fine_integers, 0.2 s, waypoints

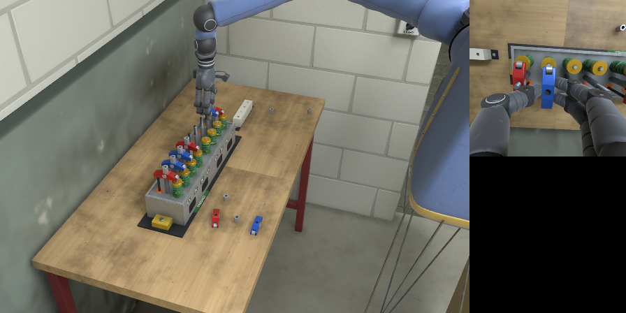R 917 -294 208, 0 1 -100, -4 100 1, 18, tips 0 -21 176, 15 20 177, -15 20 177. Base. Camera 251 1156 1162, 29 -75 -60, -93 -36 0
91703,-29387,20760,629,-31378,-121,1768,0,-2051,17559,1517,1957,17749,-1517,1978,17736,0,0,0

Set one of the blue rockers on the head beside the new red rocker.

91693,-29438,20199,782,-31339,-102,315,0,-1383,17312,1517,1297,17551,-1517,1467,17569,-4,-2,-4
